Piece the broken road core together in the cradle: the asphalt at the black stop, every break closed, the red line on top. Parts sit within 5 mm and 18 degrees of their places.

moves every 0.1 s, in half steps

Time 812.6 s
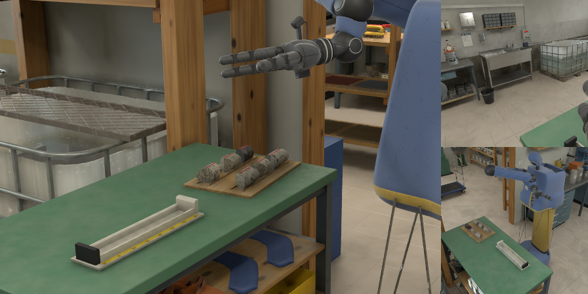C517 R511574644410507457458517589152t500408677i515590678m485590678e552527779

R504498496
B499503500
B497510500
B494520500
B492530500
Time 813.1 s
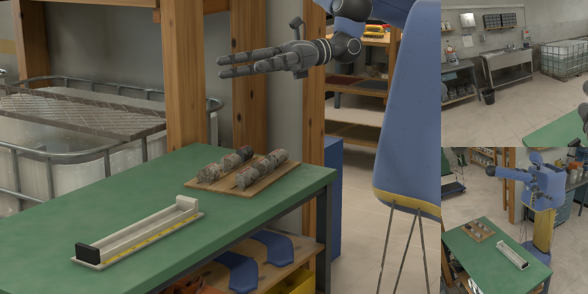C517 R509574639410506456458517589152t500408677i515590678m485590678e550527775

B489539500
B487546500
B485554500
R504498498 B483559501
B482563501
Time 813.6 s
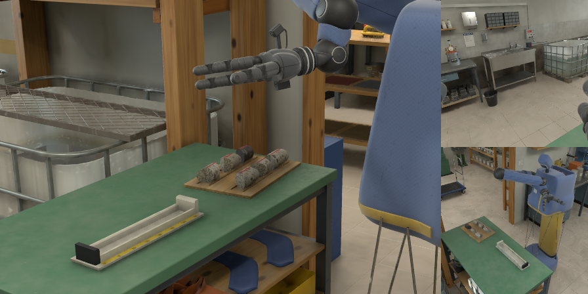C517 R496574612410507456458517589152t500408677i515590678m485590678e538527751

B481565500
B481566500
B482565501
B483562501
B483558500
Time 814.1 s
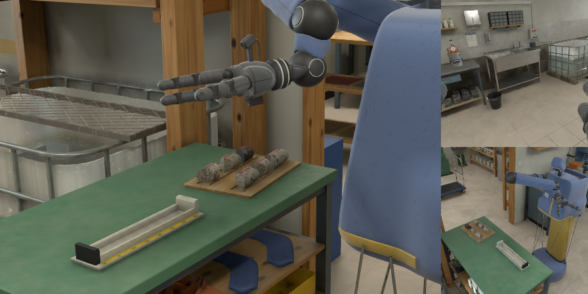C517 R480574579410507456458516589152t500408677i515590678m485590678e522527719

B485551500
B488544500
B490536500
B492526500
B495516500
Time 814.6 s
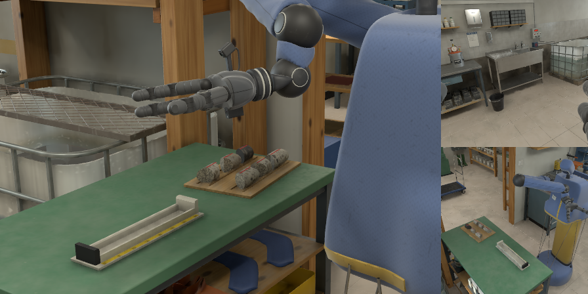C517 R471574560410507456458516589152t500408677i515590678m485590678e512528699

hold
hold
hold
hold
hold
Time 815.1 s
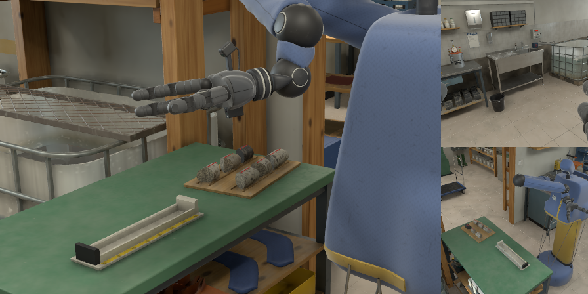C517 R471574561410507456458517589152t500408677i515590678m485590678e511528697

R502500495t500501500i500499500m500499500
R499502503503502501500t500509500i500491500m500491500
R495504516503504501500t500512500i500488500m500488500
R488508535505506502500t500511499i500489499m500489499
R481514555507510501500t500508499i500490499m500490499
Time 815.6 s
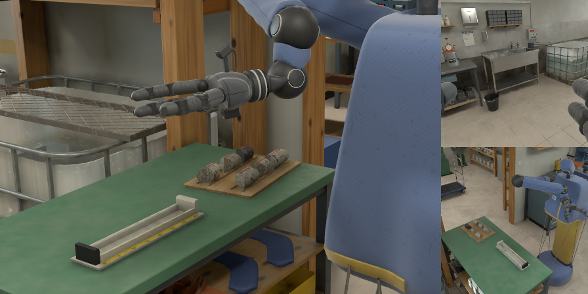C517 R469575565409507459460514591135t500420677i515578678m485578678e513530701

R472520577508514498500t500507500i500489500m500489500
R467524590509518495500t500506500i500488500m500488500
R464528601506520490500t500506500i500488500m500488500
R461528609502520486500t500507500i500488500m500488500
R461530614497522481500t500508500i500488500m500488500e560518584
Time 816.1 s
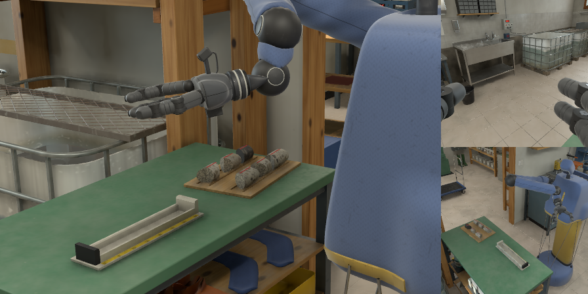C517 R458584594404516476477512597104t500432677i515558678m485558678e523534719

R462530616495524478500t500509500i500488500m500488500
R466528611493524477500t500509500i500488500m500488500
R468530610491524478500t500509500i500495500m500495500
R470530614491524478500t500509500i500495500m500495500
R472530617491524478500t500509500
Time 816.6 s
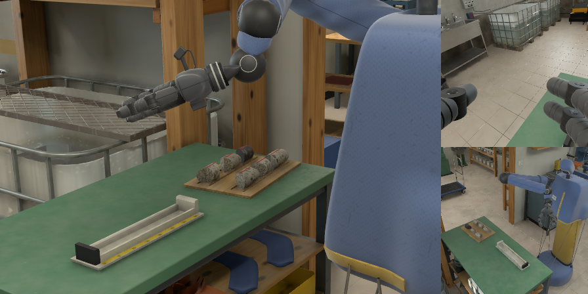C517 R449593627406534494502522598078t500446677i515546678m485546678e539537737

R475530615489524479500t500510500e564514555
R480530615490526480500i500493499m500493499e561510550
R482530616490526480500t500502500i500499500m500499500
R486532615487526479500t500506499i500496500m500496500
R490532617487526479500t500501500i500503501m500503501
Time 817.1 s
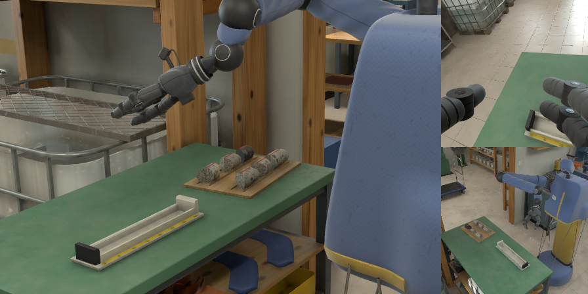C517 R444602660415552510529530591063t500455676i515541678m485541678e554542750

R492532618488526481500i500502500m500502500
R497532618487526482500e556520536
R503532617485528483500e564482528
R509530616485528483500e561476523
R512530617487528482500e556500528
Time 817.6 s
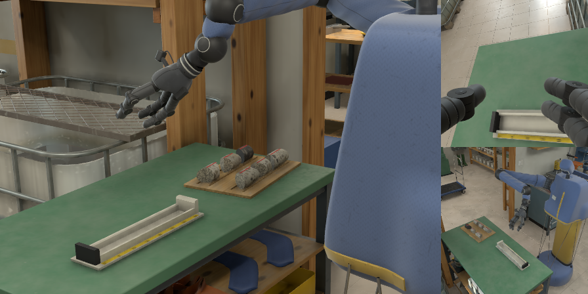C517 R444612693429567521555535576067t500455677i515544678m485544678e570541759

R517534619485528483500e552520528
R521534617486528485500e552524528
R528532613486528485500e550520524
R534530613486528485500e553488516
R540530610484528486500e554482513
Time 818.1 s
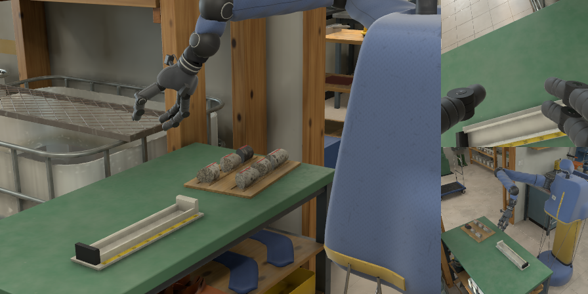C517 R451622726445579527577535553067t500455677i515544678m485544678e584544765

R546528609484530486500e550500515
R554532607484530486500e550506515
R558530605484530486500e549486509
R561528604485530488500e547494510
R565528602485530488500e545514513
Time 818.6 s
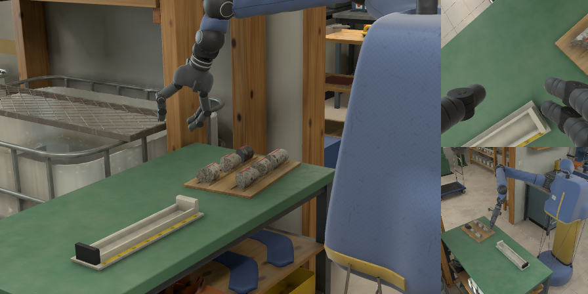C517 R467631756463589526592531524067t500455677i515544678m485544678e598541768

R568530600484530486500e541510511
R566530599484530486500e533490503
R565530602485532488500e529494503
R567528601485532488500e522488500
R567530601485532488500e516496501
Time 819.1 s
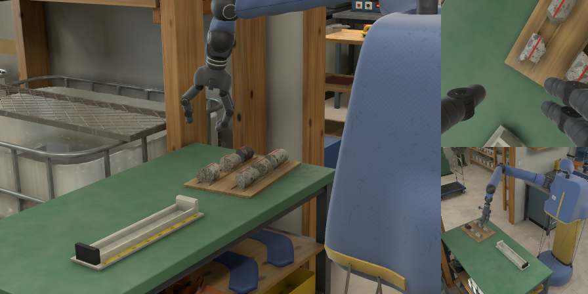C517 R485641784481596519597521492067t500455677i515544678m485544678e608540770

R565528602486532489500e509512504
R565534602485530488500e500516504
R561534599486530489500e487504500
R555532591487528491500e478508500
R548528581489524492500
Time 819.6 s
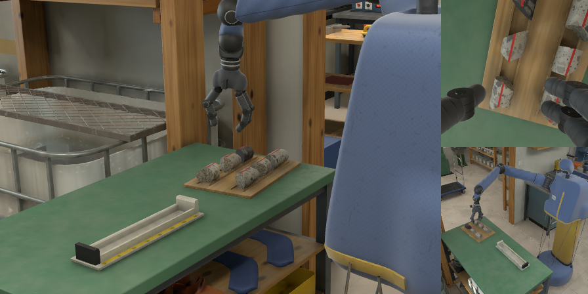C517 R501651811494600507593508463067t500455677i515544678m485544678e608541770

R541528573492520493500
R536526567495516494500
R530528563496512496500
R527530563496510496500
R522536561498508496500
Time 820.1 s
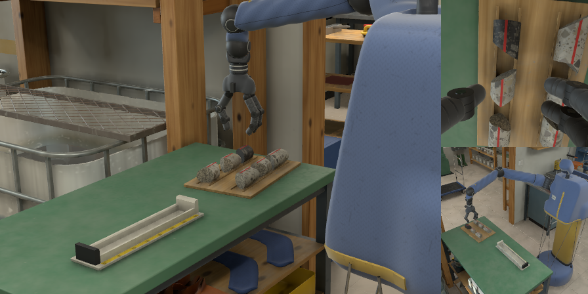C517 R510660830499600500587501451067t500455677i515544678m485544678e602548771

R515540560499506498500
R513540556499504498500
R510536551502502499500
R506526535
R505514520
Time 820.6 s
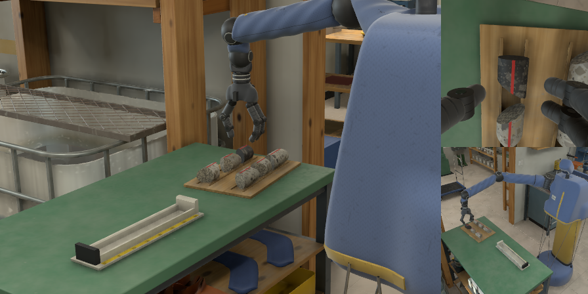C517 R512670844500600499586499449067t500455677i515544678m485544678e592558770

R501502506
hold
R500496496
hold
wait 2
R501496493
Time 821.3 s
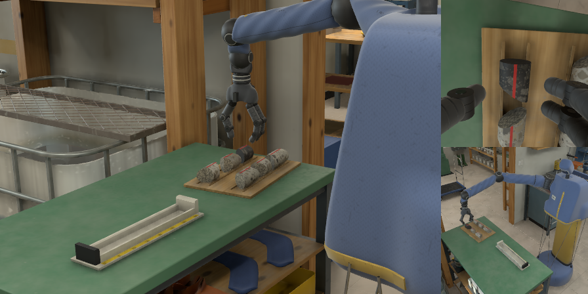C517 R512670845500600500586500449067t500455677i515544678m485544678e591558770

R500494491
hold
hold
hold
R502502499
R503512501t500505499i500496500m500496500
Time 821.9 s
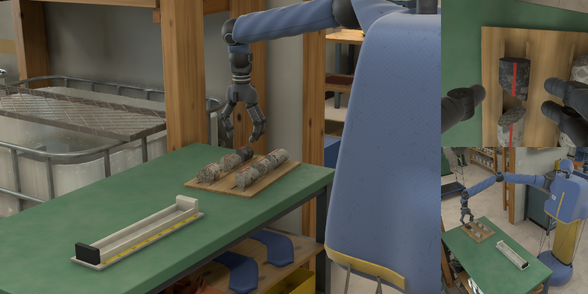C517 R512670844500600500586500449067t500455677i515544678m485544678e591558770

R504526503t500502500i500498500m500498500
R502538504t500507499i500495499m500495499
R500542500t500500501i500499500m500499500
R501540497t500499500
R503530496i500502501m500502501
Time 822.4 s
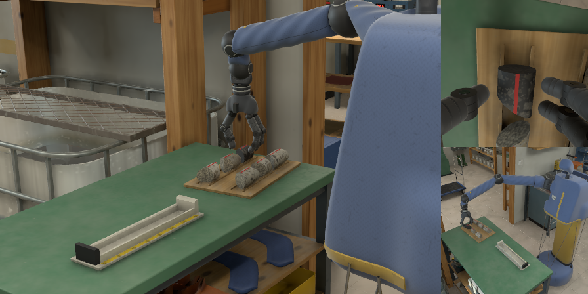C517 R512681846500600500586500449060t500458677i515541678m485541678e589565770

R503518496
hold
hold
hold
Rt500505500i500495500m500495500
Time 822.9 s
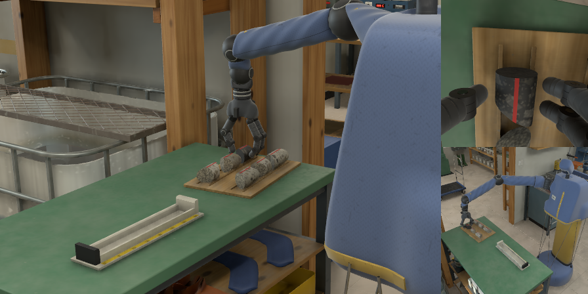C517 R512683846500600500586500449062t500457676i515542678m485542678e589566770

hold
Rt500505500i500495500m500495500
Rt500505500i500494500m500494500
Rt500505500i500494500m500494500
Rt500505500i500494500m500494500
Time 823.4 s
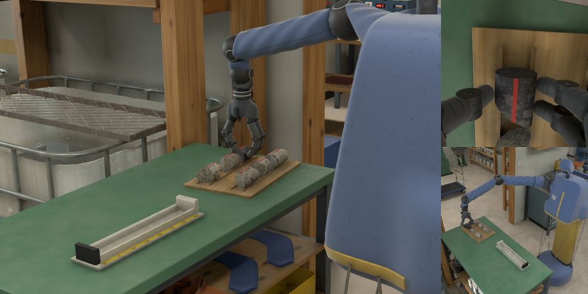C517 R512683846500600500586500449046t500465676i515534678m485534678e589566770

Rt500505500i500499500m500499500
Rt500505499i500495499m500495499
Rt500517495i500485496m500485496
Rt500528489i500476492m500476492
R500492496t500531487i500474491m500474491
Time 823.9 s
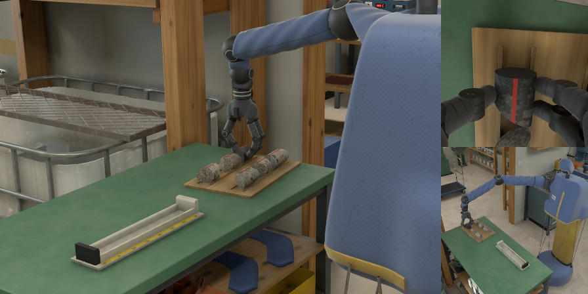C517 R512683846500600500586500449041t500468676i515532678m485532678e589566770

R500482496t500532487i500473491m500473491
R503462496
R503438496e486474494
R496422488
R487418475500502500500
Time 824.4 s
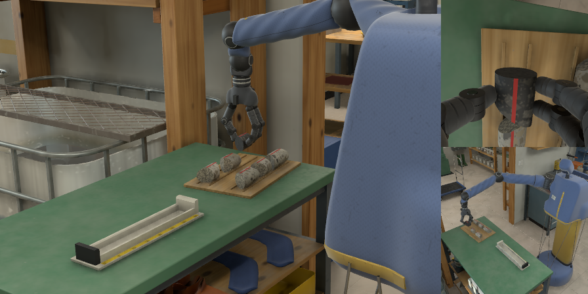C517 R512670844500600501586501449040t500469676i515532678m485532678e591559770

R478432453499508498500
R464452429499516498500
R451472406500530500500
R443484392500548500500
R441492387497560499500e487510497
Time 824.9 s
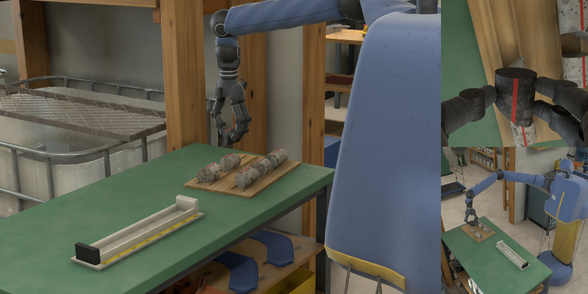C517 R500662822500600501568501427040t500469676i515532678m485532678e595553770

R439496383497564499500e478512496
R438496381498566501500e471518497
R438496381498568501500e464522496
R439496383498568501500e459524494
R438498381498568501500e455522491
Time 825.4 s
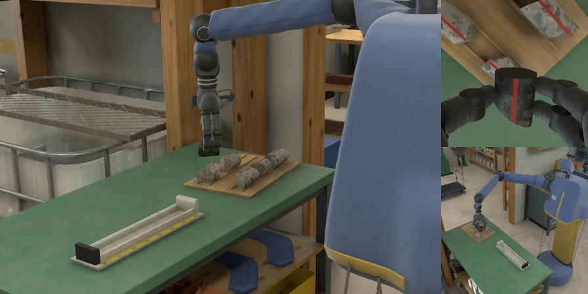C517 R484662791500600501511501401040t500469676i515532678m485532678e590555769

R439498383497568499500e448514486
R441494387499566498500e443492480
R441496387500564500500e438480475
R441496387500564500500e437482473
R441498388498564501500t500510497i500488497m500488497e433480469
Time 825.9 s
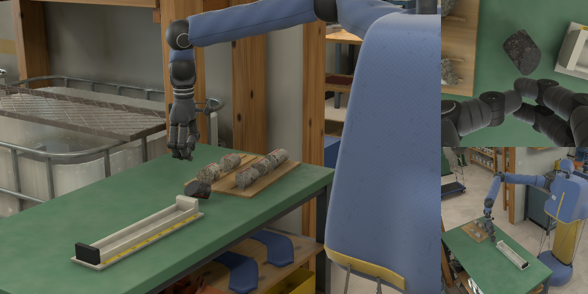C517 R468662761500600501452501412000t500497665i515508670m485508670e575552764

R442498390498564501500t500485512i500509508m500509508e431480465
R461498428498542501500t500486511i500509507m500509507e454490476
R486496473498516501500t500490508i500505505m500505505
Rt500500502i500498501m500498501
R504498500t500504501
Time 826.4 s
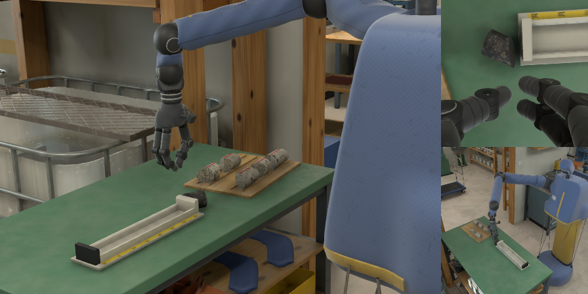C517 R462662749500600500432500427005t500486676i515513678m485513678e567549759

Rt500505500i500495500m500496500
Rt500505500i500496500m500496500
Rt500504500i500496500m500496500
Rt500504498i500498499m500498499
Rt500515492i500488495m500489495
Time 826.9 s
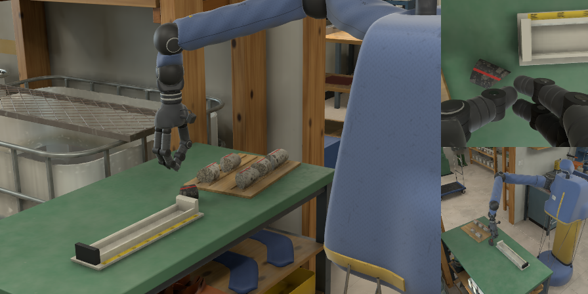C517 R461662749500600500432500427000t500493676i515508677m485508677e567549759

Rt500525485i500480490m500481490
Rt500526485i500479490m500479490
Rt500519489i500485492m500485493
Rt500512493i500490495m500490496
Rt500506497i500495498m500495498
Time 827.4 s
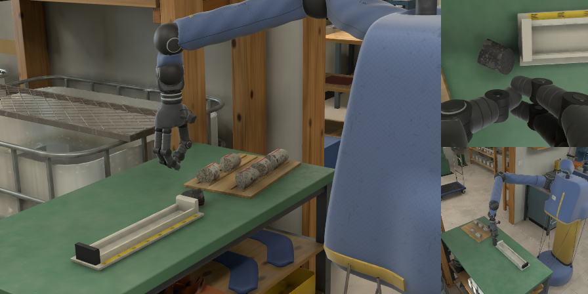C517 R461662749500600500432500427000t500497674i515505676m485505676e567549759

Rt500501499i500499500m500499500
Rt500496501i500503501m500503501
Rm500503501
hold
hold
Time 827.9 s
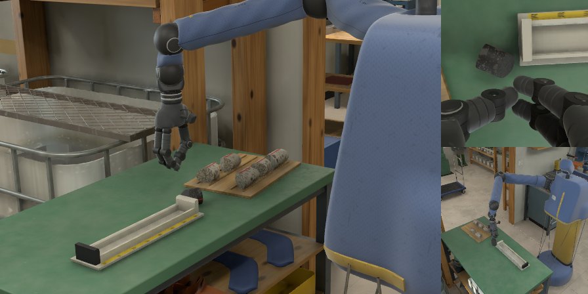C517 R461662749500600500432500427000t500493675i515508677m485508677e567549759

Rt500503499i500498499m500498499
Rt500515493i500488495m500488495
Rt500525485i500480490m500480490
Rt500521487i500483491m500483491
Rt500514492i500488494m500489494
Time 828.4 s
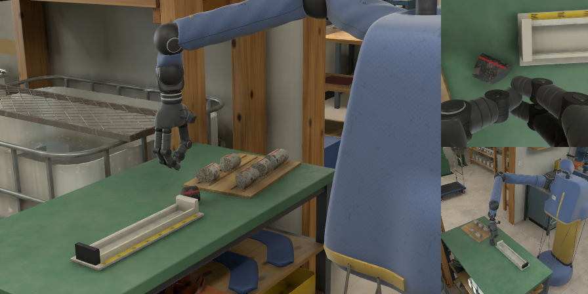C517 R461662749500600500432500427000t500497673i515505676m485505676e567549759

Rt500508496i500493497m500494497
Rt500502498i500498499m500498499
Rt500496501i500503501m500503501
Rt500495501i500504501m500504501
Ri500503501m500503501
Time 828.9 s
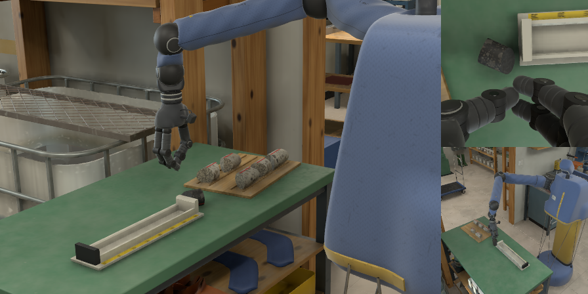C517 R461662749500600500432500427000t500494674i515508677m485508677e567549759

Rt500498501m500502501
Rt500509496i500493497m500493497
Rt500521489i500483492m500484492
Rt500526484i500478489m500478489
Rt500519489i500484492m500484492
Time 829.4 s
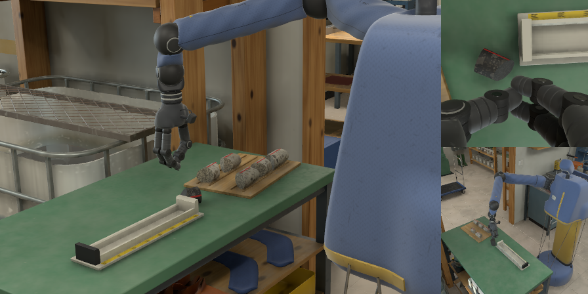C517 R461662749500600500432500427000t500497672i515505676m485505675e567549759

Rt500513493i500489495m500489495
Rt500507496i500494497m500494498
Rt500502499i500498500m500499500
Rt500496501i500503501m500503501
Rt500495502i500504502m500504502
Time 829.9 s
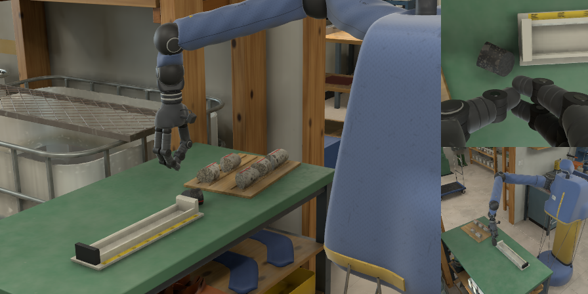C517 R461662749500600500432500427000t500495673i515507677m485507677e567549759

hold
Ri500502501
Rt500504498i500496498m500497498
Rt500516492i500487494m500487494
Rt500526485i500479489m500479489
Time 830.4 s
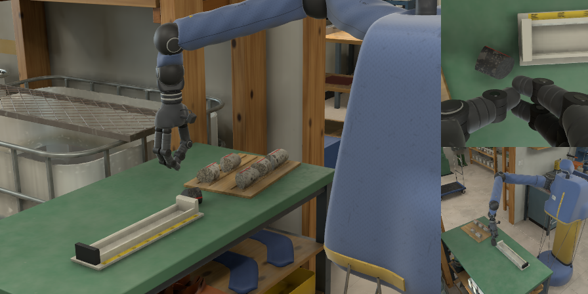C517 R461662749500600500432500427000t500496673i515506676m485506676e567549759

Rt500522487m500482491
R503498496502498499500t500515490i500487493m500488493e494498496
R509502495505490497500t500493499i500507500m500507500e487478488
R513504495506480495500t500473504i500527503m500527503e479466481
R513504495510470493500t500458504i500536503m500535503
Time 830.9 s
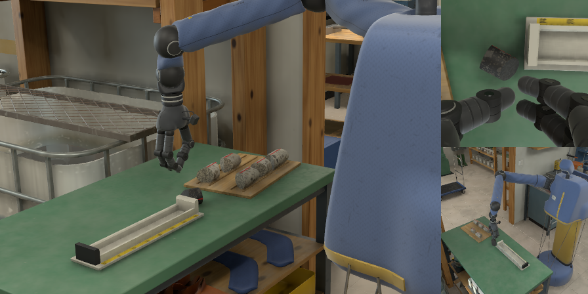C517 R463663749503600504440504420016t500482674i515520678m485520678e565544757

R513504495513464491500t500463503i500532502m500533502
R515506495515462490500t500479501i500519500m500519500
R513506495516462492500
R514508493517460494500m500502500
R514506493515460495500t500501500i500501500e487482487
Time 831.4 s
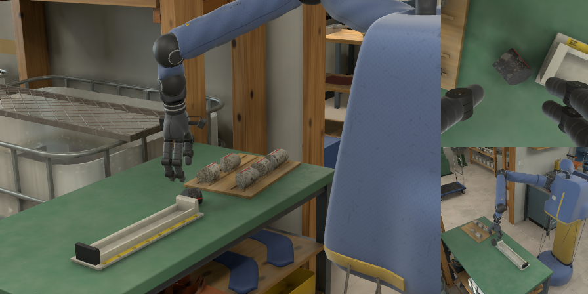C517 R467666748505598519474520406070t500453676i515545679m485545678e560539753

R515506495516462496500t500501500
R513506495517462498500i500499500
R514508493517462498500t500501500
R514508493518462500500e508506507
R515508495518462500500
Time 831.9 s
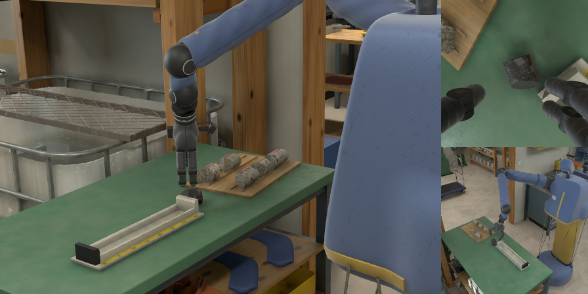C517 R471668748497594535508535407068t500454676i515545679m485545678e561535752

R514508497517462503500
R513508495515462504500
R515510495516462505500
R515510495516462505500e540518527
R515510495514466506500e545528531
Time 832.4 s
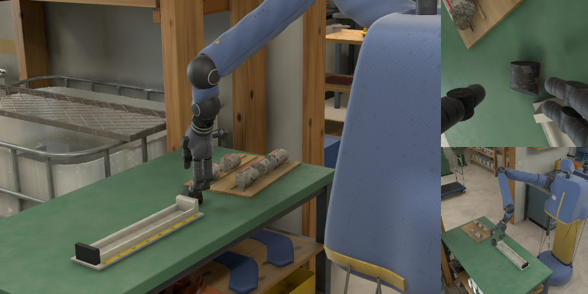C517 R474671748481588544536548420068t500454676i515545679m485545678e568535756

R514510497510474506500e545532531
R512508496506484504500e535528525
hold
hold
R500496496500500500500
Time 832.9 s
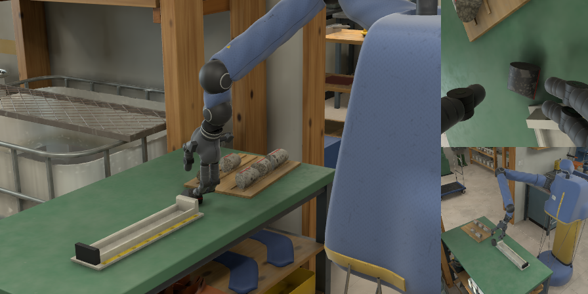C517 R476673748473585546544553428068t500454676i515545679m485545678e573539760

hold
hold
hold
R501498502
hold
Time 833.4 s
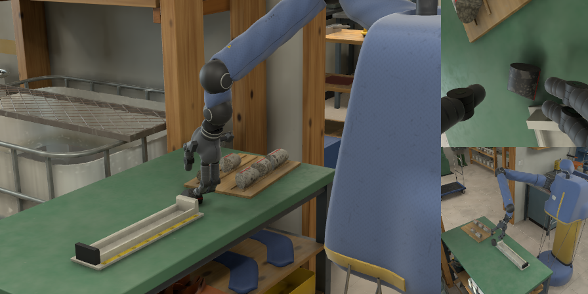C517 R476673748473585545544553428068t500454676i515545679m485545678e574539760

hold
hold
R499504498500498500500t500502500i500498499m500498499
R497512499500496500500t500510499i500492499m500492499
R495520503500494500500t500504500i500497500m500497500
R493526504500494500500t500512498i500490499m500491499e513544518
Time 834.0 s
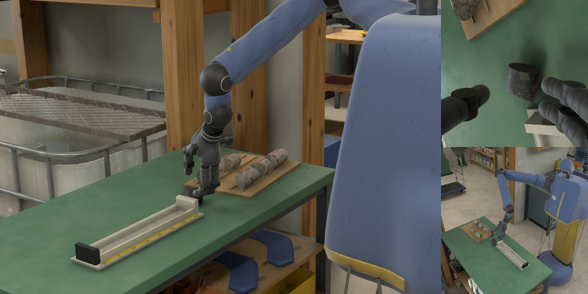C517 R475676749472585545546553429057t500460676i515540678m485540678e574542761

R494528505500494500500t500497500i500501500m500501500e521560523
R495528507e516554519
R495526507
R494522505t500497501
R495518503
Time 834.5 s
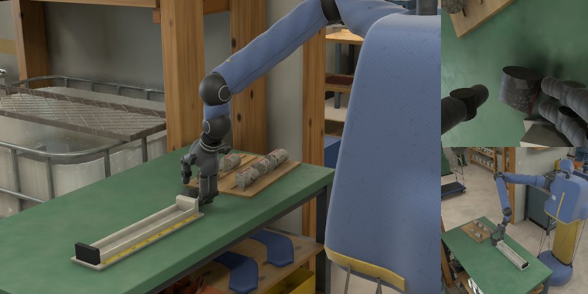C517 R474684751471585544548552430060t500458676i515540678m485541678e576552764

R496512502i500501500
R500506500
hold
hold
hold
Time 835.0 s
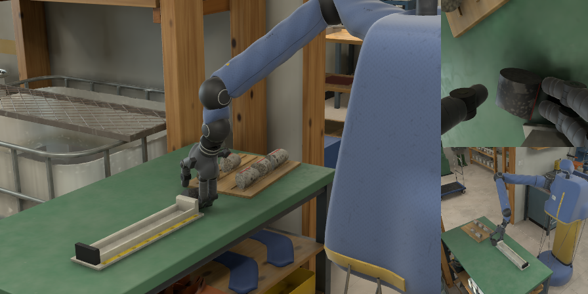C517 R473686752471585544548553430061t500457677i515541678m485541678e576554764

hold
hold
R498498496
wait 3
Rt500505500i500495500m500496500
hold
Rt500505500m500496500
Rt500505500i500501500m500496500
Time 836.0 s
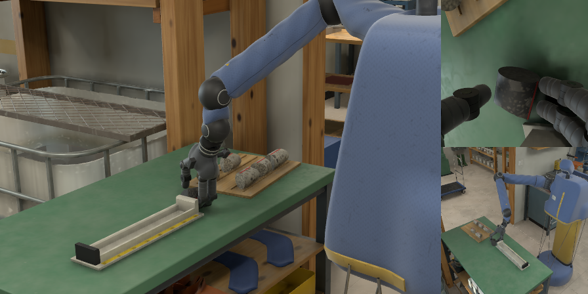C517 R473686752471585544548553430053t500462677i515537678m485537678e576554764

Rt500505500m500496500
Rt500505500m500496500
Rt500505500m500496500
Rt500505500m500496500
Rt500504499i500497500m500497500
